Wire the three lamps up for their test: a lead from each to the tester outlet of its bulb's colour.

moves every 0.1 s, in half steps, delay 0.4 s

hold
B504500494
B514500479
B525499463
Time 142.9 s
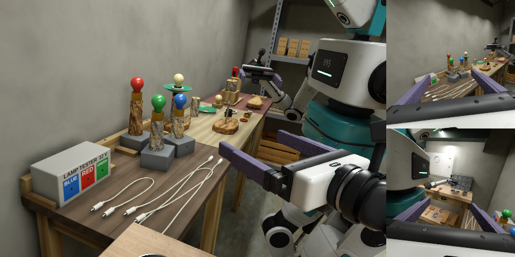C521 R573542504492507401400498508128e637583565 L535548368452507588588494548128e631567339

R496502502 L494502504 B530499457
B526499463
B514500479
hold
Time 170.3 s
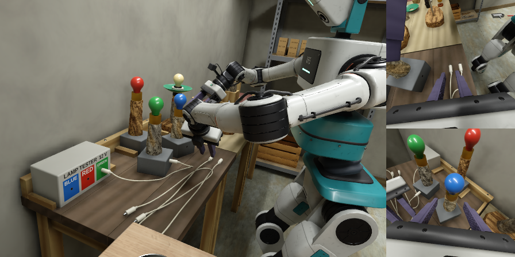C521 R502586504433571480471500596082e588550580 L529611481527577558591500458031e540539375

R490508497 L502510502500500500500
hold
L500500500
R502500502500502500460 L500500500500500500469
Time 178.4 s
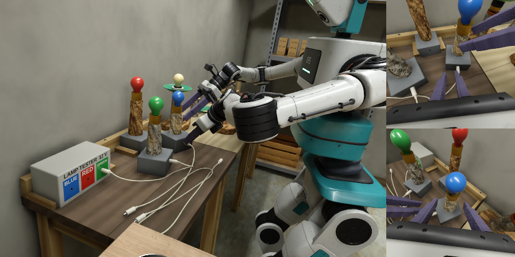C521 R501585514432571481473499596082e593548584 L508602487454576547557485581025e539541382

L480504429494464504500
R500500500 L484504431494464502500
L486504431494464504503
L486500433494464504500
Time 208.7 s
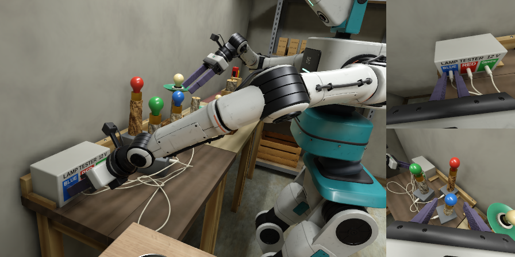C521 R502559515432571481473499596082e588536586 L435609406430564531540500592025e542524366

L522492509
Re500500500 L522492507e513496479
L522494509e517506475
L528492509e521492475
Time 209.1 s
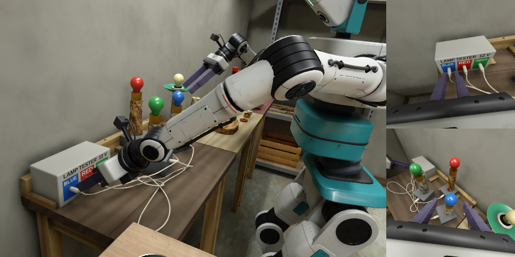C521 R503559515432571481473499596082e588536586 L442604405430564531540500592025e543512365

L541478520500500500503e519480477
L566488535e523480475
L581488550500502500504e526486471
L587486554e530500464
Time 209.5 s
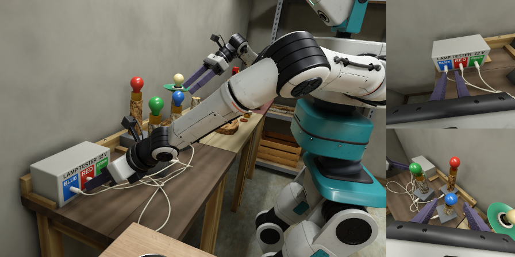C521 R503559515432571481473500596082e589536586 L446605406430564530540500592025e545511362

L587486554500500500505e530516462
L589486553500500498500e526526469
L589486553e526534469
L587484554e521542477
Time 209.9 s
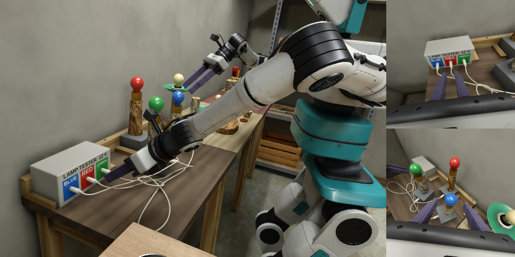C521 R503559515432571481473500596082e588536586 L462600415430564531540500592028e552508354

L587482552500500500504e515538481
L587482550e507534490
L559480527
L505482486
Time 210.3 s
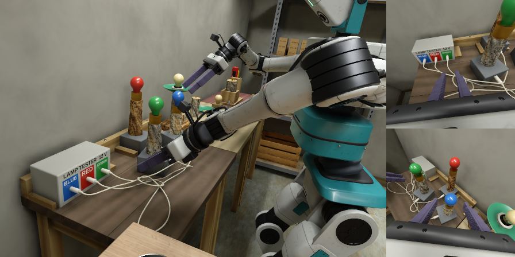C521 R503559515432571481473500596082e588536586 L479597425430565530540500592030e556512348

L455486452
L429496438
L417500438
L415500438
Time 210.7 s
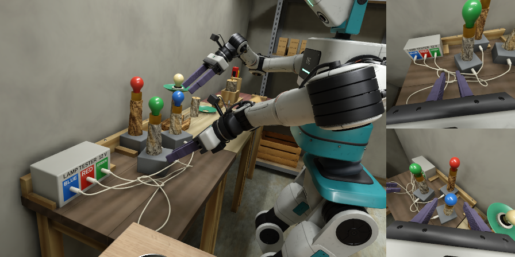C521 R503559515432571481473500596082e588536586 L497593433430565530540501592034e558519346

L417498436e502498498
L417498436
L419500438e488496509
L423500442500500502500e487500511
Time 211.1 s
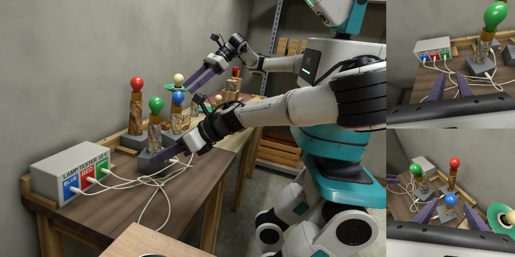C521 R503559515432571481473499596082e588536586 L483591422430565530540500592034e564517342

L435498451e481498515
L454496466e485494513
L475498481e492500506
L492500492
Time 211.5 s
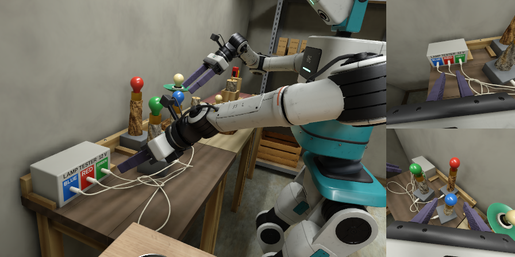C521 R503559515432571481473499596082e588536586 L463591407430565531540500592034e562516343

hold
hold
hold
hold
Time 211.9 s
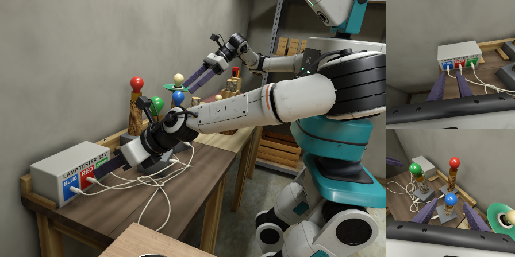C521 R503559515432571481473499596082e588536586 L454591401430564531540500592034e560515345

hold
L502502500
hold
hold
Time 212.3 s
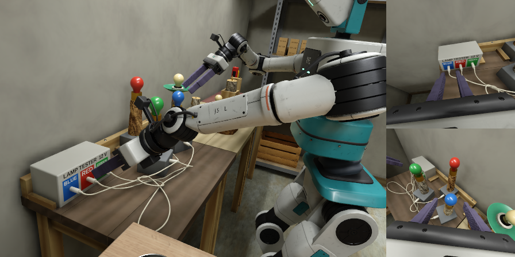C521 R503559515432571481473499596082e588536586 L454591401430564531540500592034e560515345

hold
hold
hold
hold
hold
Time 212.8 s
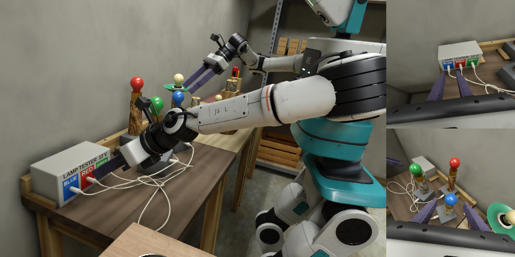C521 R503559515432571481473499596082e588536586 L454591401430564530540500592034e560515345

hold
hold
hold
hold
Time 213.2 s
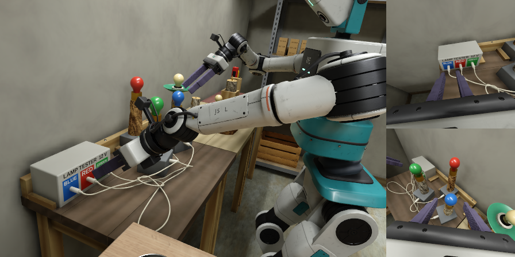C521 R503559515432571481473499596082e588536586 L454591401430564530540500592034e560515345

hold
hold
hold
hold
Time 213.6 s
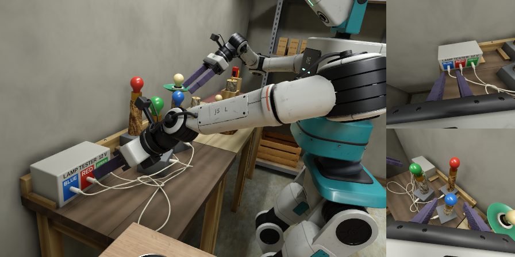C521 R503559515432571481473499596082e588536586 L454591401430564530540500592034e560515345

done
